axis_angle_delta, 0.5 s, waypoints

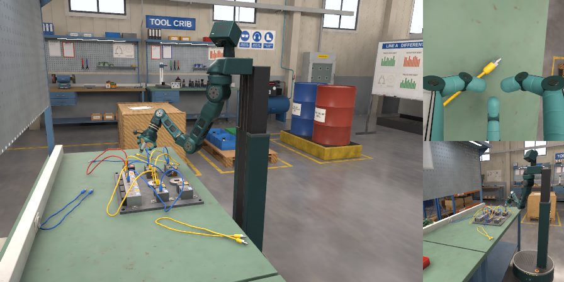R 457 -295 890, 35 -42 -84, -40 -88 27, 24, tips 0 -20 136, 18 10 136, -18 10 136. Base. Camera 570 1611 1414, -27 -93 -24, -96 27 2

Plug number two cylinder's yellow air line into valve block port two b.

position: 3.1 -1.4 -2.5; rotation: -0.40 -0.47 0.79 1.1; gripper: 2.5; thumb: 0.0 0.0 0.0; index: 0.0 0.0 0.0; middle: 0.0 0.0 0.0
base: 0.0 0.0 0.0
